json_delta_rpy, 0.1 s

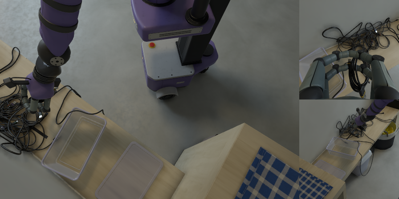R 566 397 202, 64 24 -73, 35 -94 0, 0, tips 18 -5 131, 18 4 132, -18 12 130, -18 -10 130. Camera 214 654 787, -7 -34 -94, -99 17 1

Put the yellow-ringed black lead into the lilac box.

{"arm": {"position": {"x": -9.5, "y": 17.1, "z": 1.2}, "rotation": {"roll": -0.1, "pitch": -0.1, "yaw": -2.4}}}
